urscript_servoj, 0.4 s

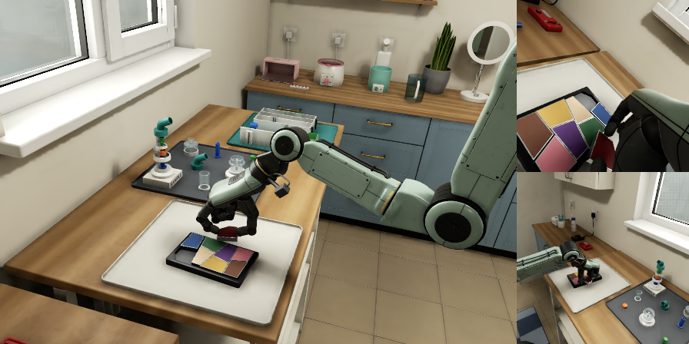R joints -9 0 103 16 -71 -28, 546 142 860, 0 -1 -100, 81 58 0, 23, tips 22 27 129, 22 84 131, 8 54 76, -13 52 68. Torso joints 731. Camera 12 751 1450, 53 -71 -46, -78 -63 6
servoj([-0.1507, 0.0084, 1.8040, 0.2840, -1.2358, -0.4892])
rq_move(205)
set_thumb([0.022, 0.027, 0.129])
set_index([0.022, 0.084, 0.131])
set_middle([0.008, 0.054, 0.076])
set_ring([-0.013, 0.052, 0.068])
set_torso([0.731])

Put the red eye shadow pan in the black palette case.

servoj([-0.1412, 0.1776, 1.5963, 0.5441, -1.4176, -1.0022])
rq_move(239)
set_thumb([0.022, 0.035, 0.127])
set_index([0.023, 0.076, 0.128])
